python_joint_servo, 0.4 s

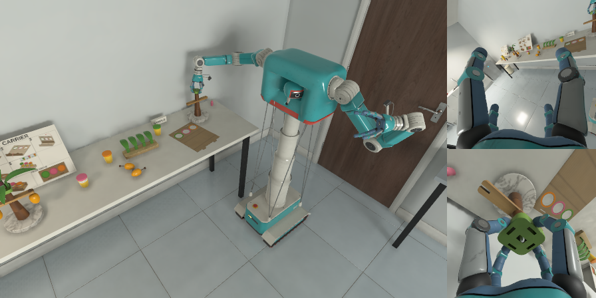R joints -19 68 24 86 74 -85 -19, 274 -684 230, 15 4 -99, 99 2 15, 51, tips 0 -32 123, 32 0 123, 0 32 123, -32 0 123. L joints -19 35 80 124 -48 95 -110, 188 468 522, 72 -69 -14, -66 -73 21, 126, tips 0 73 123, 73 0 123, 0 -73 123, -73 0 123. Torso joints 625. Base. Camera 1257 842 1163, -49 -60 -64, -78 62 2
right.servo_j([-0.331, 1.183, 0.416, 1.498, 1.294, -1.487, -0.340])
right.gripper.move(0.051)
right.move_thumb(0.000, -0.032, 0.123)
right.move_index(0.032, 0.000, 0.123)
right.move_middle(0.000, 0.032, 0.123)
right.move_ring(-0.032, 0.000, 0.123)
left.servo_j([-0.332, 0.615, 1.393, 2.168, -0.840, 1.654, -1.927])
left.gripper.move(0.126)
left.move_thumb(0.000, 0.073, 0.123)
left.move_index(0.073, 0.000, 0.123)
left.move_middle(0.000, -0.073, 0.123)
left.move_ring(-0.073, 0.000, 0.123)
torso.move(0.625)
base.move(0.000, 0.000, 0.000)

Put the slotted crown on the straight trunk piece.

right.servo_j([-0.250, 1.229, 0.293, 1.465, 1.251, -1.547, -0.291])
right.gripper.move(0.036)
right.move_thumb(0.000, -0.006, 0.111)
right.move_index(-0.003, -0.001, 0.104)
right.move_middle(0.000, -0.004, 0.104)
right.move_ring(0.003, -0.001, 0.104)
